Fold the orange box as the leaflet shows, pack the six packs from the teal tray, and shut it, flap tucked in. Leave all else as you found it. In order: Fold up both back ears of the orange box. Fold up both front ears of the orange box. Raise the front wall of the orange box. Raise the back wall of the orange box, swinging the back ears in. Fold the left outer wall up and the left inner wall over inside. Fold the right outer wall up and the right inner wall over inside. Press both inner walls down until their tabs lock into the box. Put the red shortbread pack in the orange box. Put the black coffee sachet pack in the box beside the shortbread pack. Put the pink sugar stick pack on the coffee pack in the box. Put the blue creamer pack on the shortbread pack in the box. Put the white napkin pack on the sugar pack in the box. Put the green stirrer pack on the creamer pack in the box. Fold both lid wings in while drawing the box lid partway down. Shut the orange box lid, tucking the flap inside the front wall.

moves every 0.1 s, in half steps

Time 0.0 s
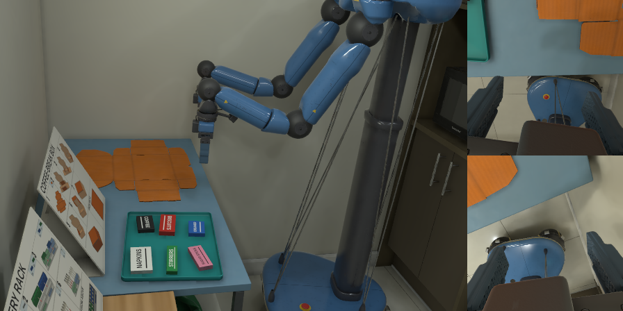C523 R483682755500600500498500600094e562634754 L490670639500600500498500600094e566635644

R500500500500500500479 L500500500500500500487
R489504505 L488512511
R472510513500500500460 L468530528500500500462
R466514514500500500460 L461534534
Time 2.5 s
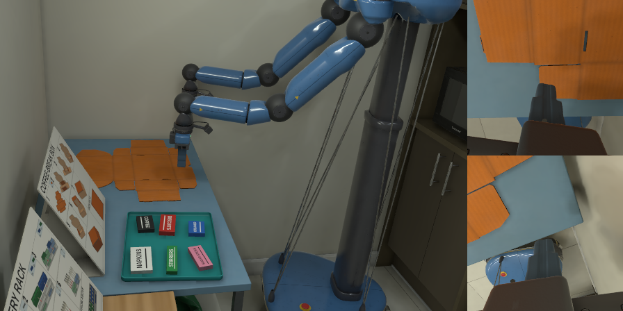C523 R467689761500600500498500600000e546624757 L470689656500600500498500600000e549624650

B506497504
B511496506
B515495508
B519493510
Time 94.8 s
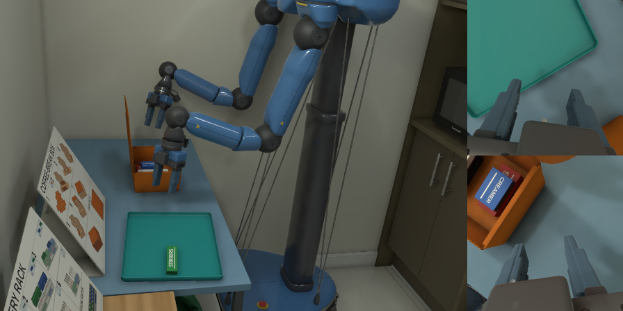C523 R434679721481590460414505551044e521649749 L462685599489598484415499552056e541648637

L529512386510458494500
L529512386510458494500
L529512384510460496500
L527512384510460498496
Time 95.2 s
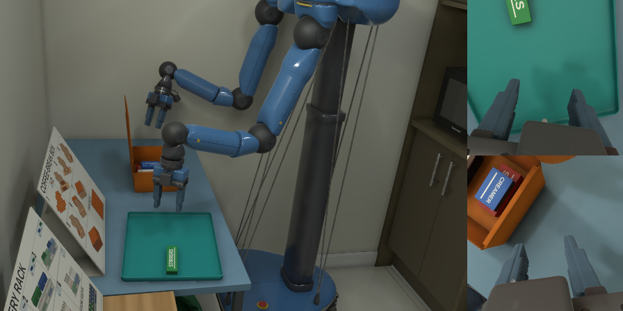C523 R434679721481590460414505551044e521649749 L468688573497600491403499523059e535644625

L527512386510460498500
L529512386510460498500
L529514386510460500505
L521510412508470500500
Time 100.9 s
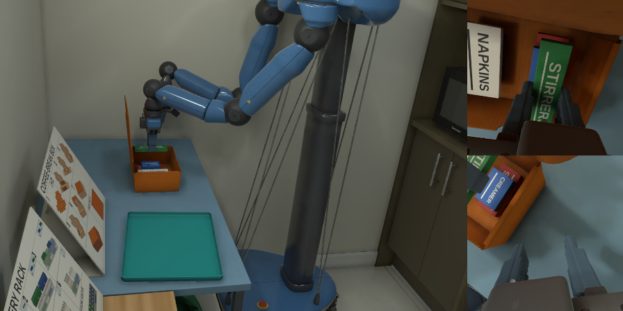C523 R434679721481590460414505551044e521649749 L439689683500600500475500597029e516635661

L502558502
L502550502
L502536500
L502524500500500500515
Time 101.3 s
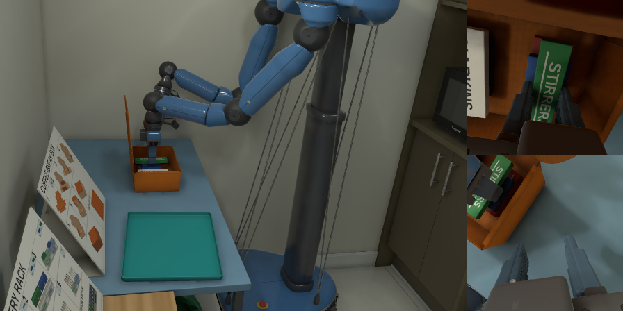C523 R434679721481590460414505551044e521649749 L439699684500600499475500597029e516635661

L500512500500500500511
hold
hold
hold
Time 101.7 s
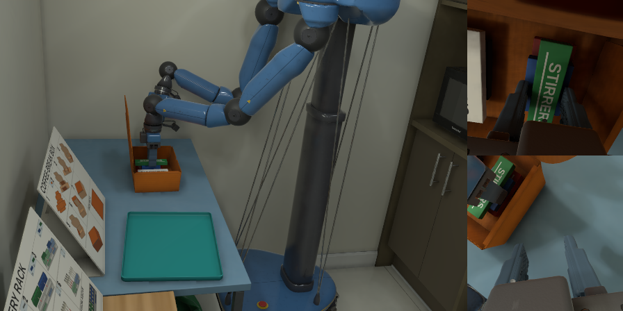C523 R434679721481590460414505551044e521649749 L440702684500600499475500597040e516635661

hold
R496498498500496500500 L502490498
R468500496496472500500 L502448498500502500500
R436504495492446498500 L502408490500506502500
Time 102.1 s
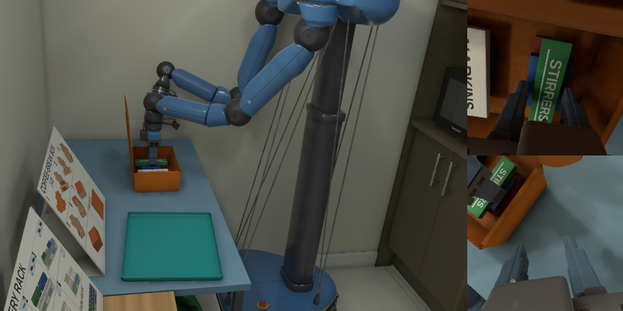C523 R431679721485589457410505543044e516648749 L440697684500600500476500597040e516635661

R422504493490436498500 L510414456500522510500
R424502493490436498500 L519442422500540516505
R436500492492446498500 L525464416500542516500
R450498494496456496500 L523476426502538514500
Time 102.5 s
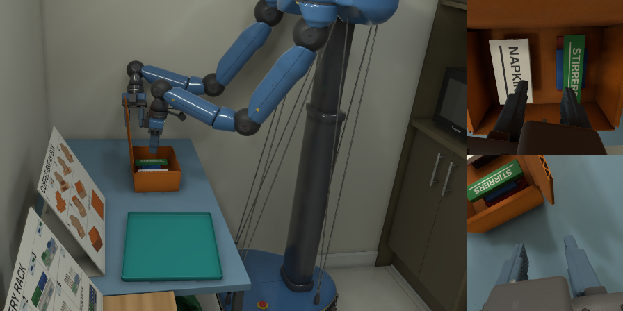C523 R416680720507586449400509501044e489636750 L442683672491600501496498600040e526642654

R456500496496460498500 L521482432502536514503
R468500498496472498500 L521482420504540516500
R486502500500488500500 L521484402506546518500
L517488390508548520500
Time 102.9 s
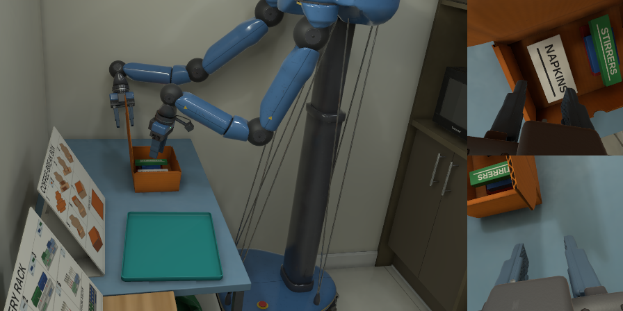C523 R407680719522584450404510475044e474624749 L448678652479597511531496595043e536646645

L511492386510548522500
L497498394512550520500
R502500500 L479504406514556516500
L463508422516560510500
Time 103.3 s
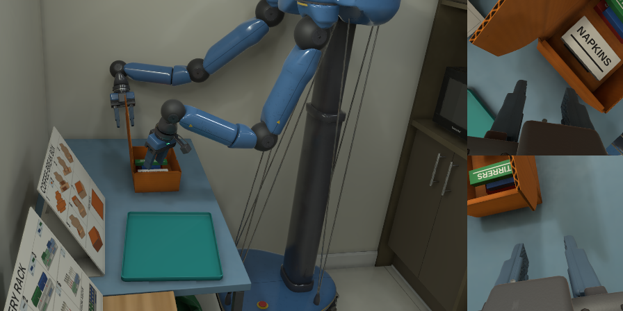C523 R408680719521584451404510475044e475624749 L447678628473591531566495575043e536646635

L454510440514564506504
L454508456512560504500
L460504468510550502500
L466504474510544500500
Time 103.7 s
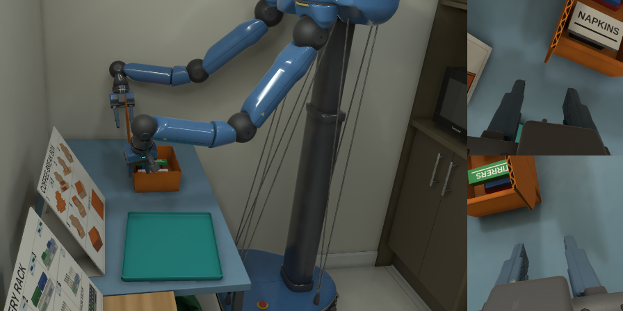C523 R407680719521584451404510475044e475624749 L438680618486586548590491542047e516633622

L478500484506530500497
hold
hold
L502502502500500500507
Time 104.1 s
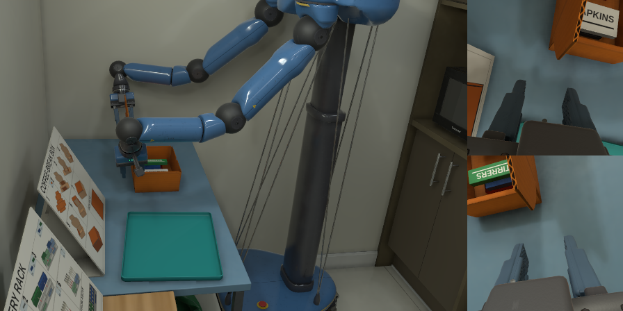C523 R408680719522584451404510475044e475624749 L434680615495585553596490525044e509626618

hold
hold
hold
R500492500e498492500 L500492500e502496502
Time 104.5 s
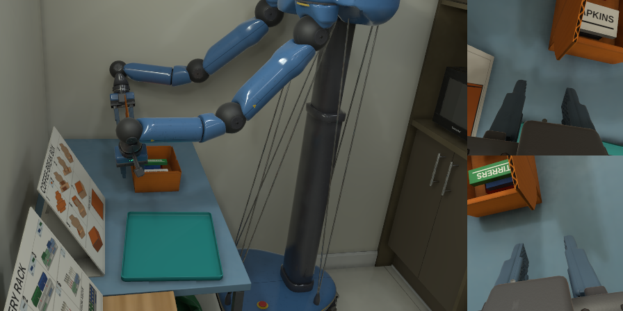C523 R408680719521584451404510475044e475624749 L434680616495584554596490525044e509626618

R500478500e498478500 L502478500e502482502
R500462500e500464500 L502464500e500466500
R502452500e500460500 L502452500e500460500
R502450500e500460500 L500450500e500460502
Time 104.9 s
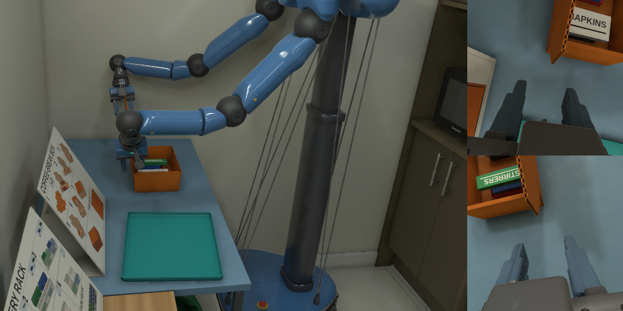C523 R407672719521584451404510475044e475618749 L434672616495584554596490525044e509620618

R502456500e500460500 L500456500e500462502
R500460500e500460500 L500458500e500462502
R500466500e500460500 L500466500e500462500
R500480500e498466500 L500482500e500466500
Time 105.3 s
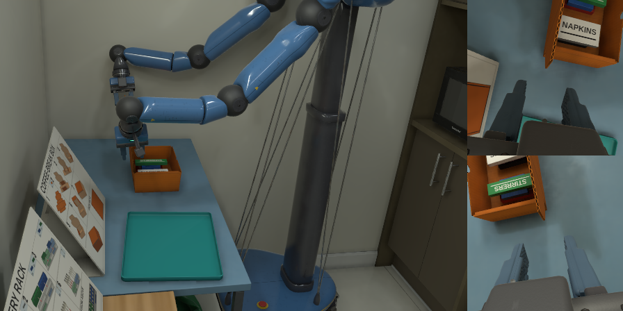C523 R408664719521584451404510475044e475609749 L434664615495584553596490525044e509611618

hold
hold
hold
hold
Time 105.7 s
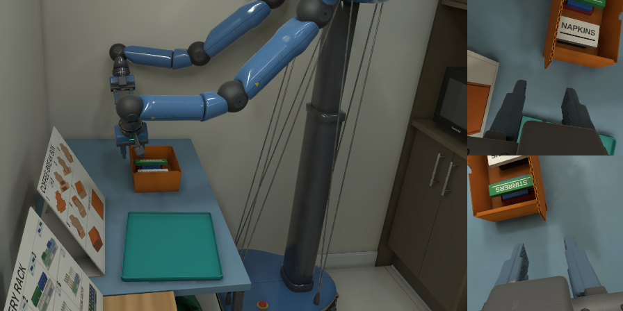C523 R408663719522584451404510475044e475607749 L434663615495584554596490525044e509609618

R502500496500500500496
R506500476 L502498502
R508502454500498500488 L500498506500500500491
R510504450 L494502528
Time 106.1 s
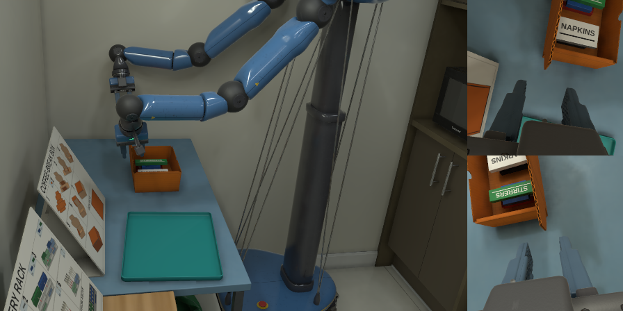C523 R408663713522584451404510475032e475607746 L434663616495584554596490525044e509609618

R510504456500500500492 L486504552500498500480
R512504460 L484504562
R512502464498500500476 L486504556500500500460
R506500480 L494502532500500500465
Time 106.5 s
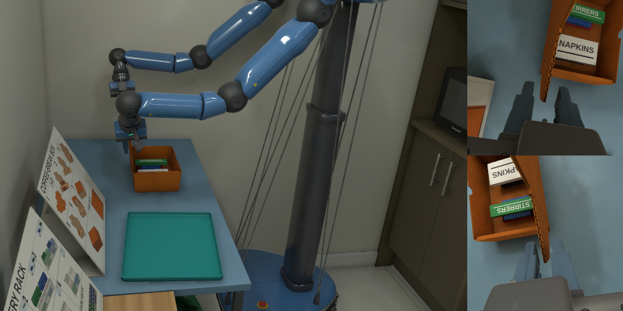C523 R411664704522584451404510474010e477609742 L431664628495584553596489525020e509611624

R502500492
L500500500
R502500498500504500500 L500500500500498500500
R508500500502520500500 L506498504498482500500
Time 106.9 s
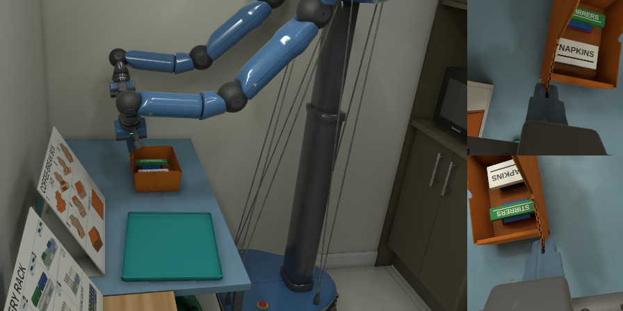C523 R411664703521584450404510476002e478609742 L431664629495585553596490526002e509611625

R516498500504536500500 L514498508496464500500
R522498502504544502500 L518498510496456500500
R522498500504544502500 L520498512496456500500
R522498498504544502500 L518498514496456500500
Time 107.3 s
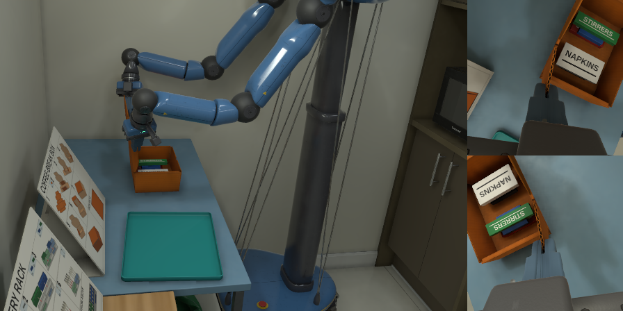C523 R415664704505586449401509506002e491620744 L434664631479586546584491554002e521621630

R522498496504544502500 L516498514496456502500
R522500494502544504500 L516500514496456502500
R522500494502544504500 L516500516496456502500
R522500494502544504500 L516500518496456504500
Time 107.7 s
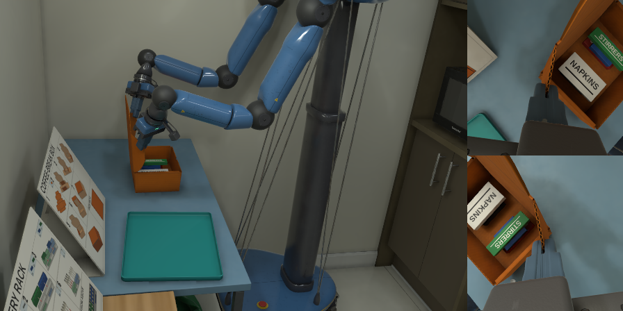C523 R419663703485587453408506540002e505627744 L438663633464587533561495579002e534628636

R522500492500544506500 L514500518496456506500
R522500490500544506500 L514500518498458506500
R522502490500542506500 L514502518498458506500
R522502490498542506500 L512502520498456508500
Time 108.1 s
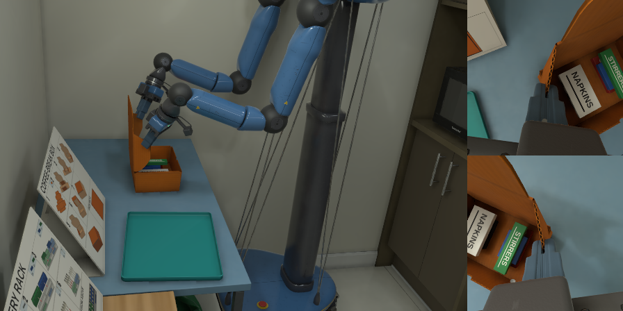C523 R424664701465586461427501568002e519632744 L441664637452586517531499595002e546632642

R522502490496542508500 L512504520498458510500
R522504488496542508500 L514504520498458510500
R522504488496540508500 L514504520498458512500
R526506490492538512500 L516508522500462516500
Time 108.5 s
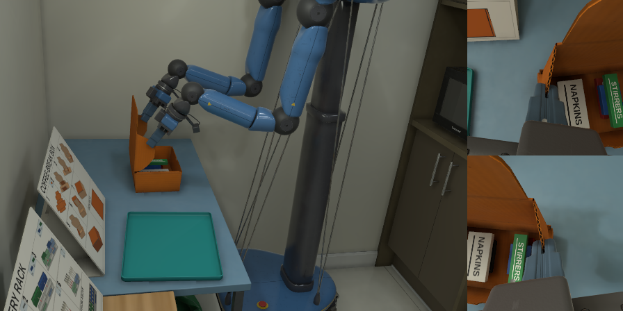C523 R428665699448582474453499588002e530634746 L444665642443582497497502600002e556634645

R528510492490538516500 L518510522500464520500
R528512492488538518500 L522514522500464522500
R530514494488534522500 L522516520500466526500
R532522500486522530500 L526522516496478534500
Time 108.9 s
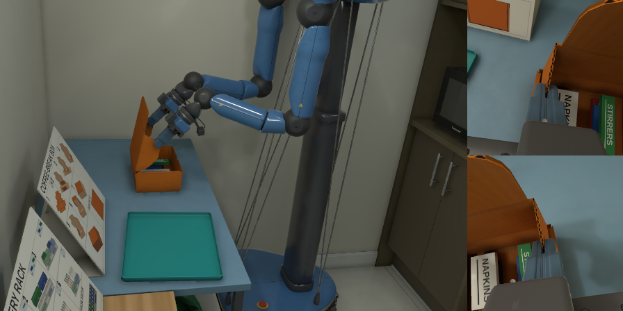C523 R435667697430570485480501598002e541634751 L448667646432570479469499595002e566634645

R532528506486508536500 L532528510492490538500
R532530508488502538500 L532530508490498540500
R530530510490500536500 L530532506490500536500
R524528508492498530500 L524528504492502530500
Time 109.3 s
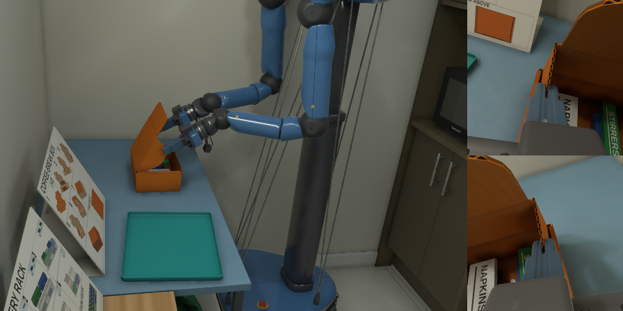C523 R441673698413546483483505598002e552633760 L455673649416546472467496594002e579633641

R514524504494498524500 L516524502492502524500
R510522504494500522500 L510522502494502522500
R510520504496498520500 L510522500494502520500
R508512502498498514500 L508514502494500514500
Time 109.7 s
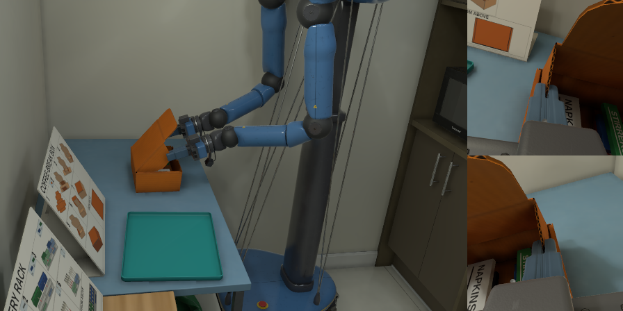C523 R444678699407530480481505598002e553632763 L457678649409530472469495595002e581633640

L504506502498500504500
hold
hold
L500500498500500500514
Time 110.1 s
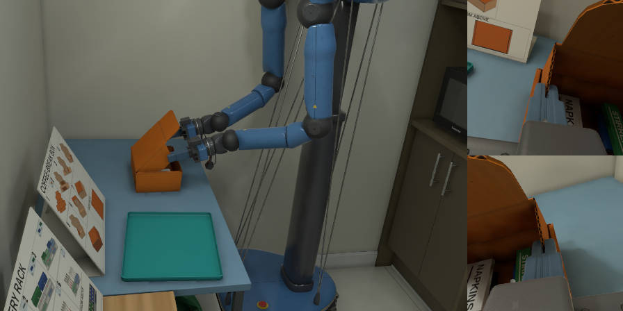C523 R445679699406526479480505598002e553632763 L458679649407526472470495595002e581633640

L500500498500500500512
L500500500
hold
hold
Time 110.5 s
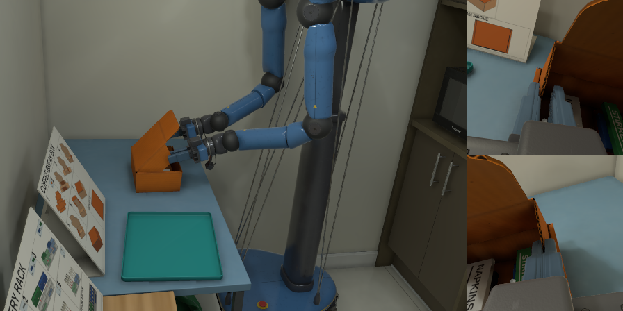C523 R445679699406527479480505598002e553632763 L458679649407526472470495595016e581633640

R500500500
hold
L520492504
L546484510500500500505
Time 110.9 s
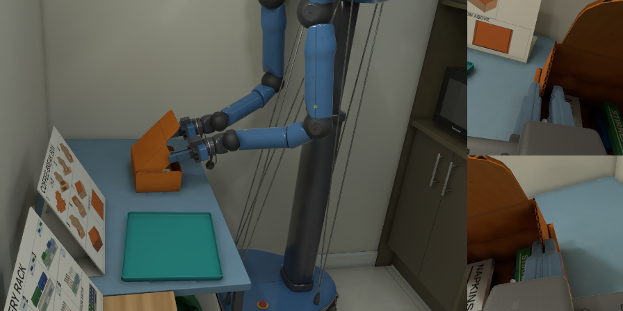C523 R445679699406526479480505598002e553632763 L460678650408526472470495595014e583632639

L554476504494506494500
L544470488486516484509
L528470476484518482500
L514474476486516486504
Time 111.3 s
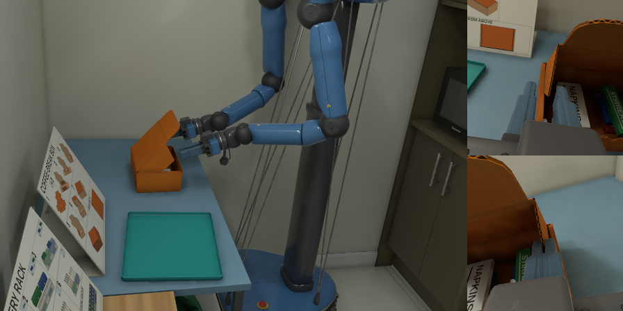C523 R445679699406527479480505598002e553632763 L469673648408532478479506598023e595629635

L508476480486516486500
L508478480486516486504
L506476482486516486500
L502476484486516486504
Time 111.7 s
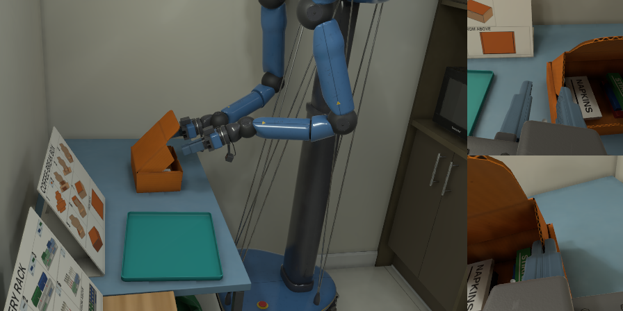C523 R445679699406527479480505598002e553632763 L471667643410540486492517598031e601627640

L500476488486516486500
L498476490486516486509
L494468490482520482500
L490456492476526476508
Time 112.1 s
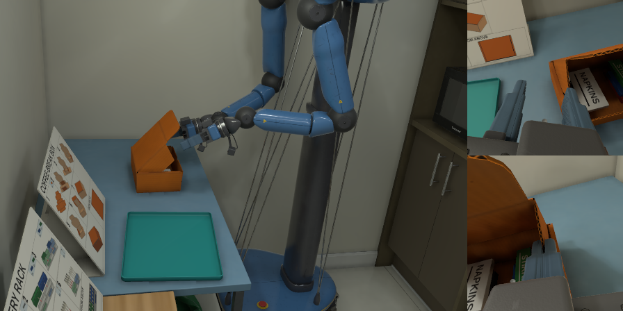C523 R445679699406527479480505598002e553632763 L471661641414550492508529596044e601627645

L486448496474530472500
L484448498474532470508
L482452504474532470500
L482456512474532472500
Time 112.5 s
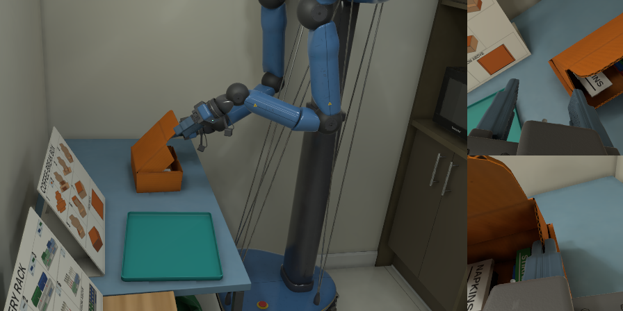C523 R445679699406527479480505598002e553632763 L468650640425566500537542583061e588631647

L476466530474532472500
L470474548472530470500
L466480562472530470500
L465484570474530470500
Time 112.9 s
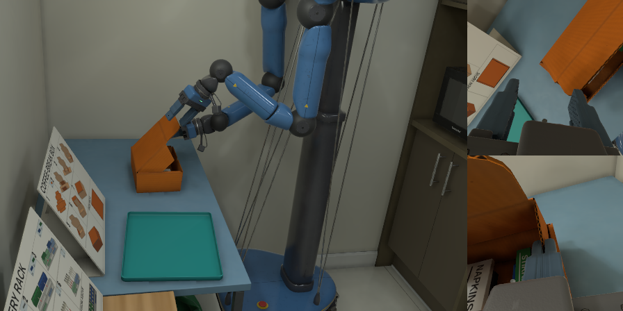C523 R445679699406527479480505598002e553632763 L462644648439579501561546564061e566634645

L465488572474530470500
L467490568474532472500
L471506570476530472500
L475526574478528474500
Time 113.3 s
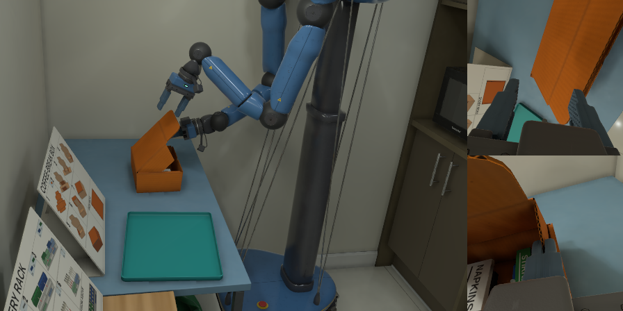C523 R445679699406527479480505598002e553632763 L454642666460592494585539534061e543631652

L482524554484520482500
L494510522
hold
hold
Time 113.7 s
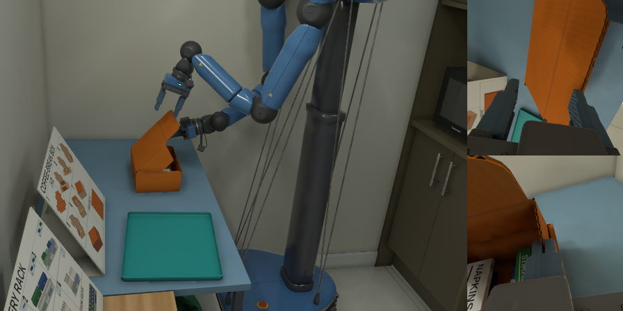C523 R445679699406526479480505598002e553632763 L452646673467594491591534524061e537629655

hold
hold
L502522500
L508544500
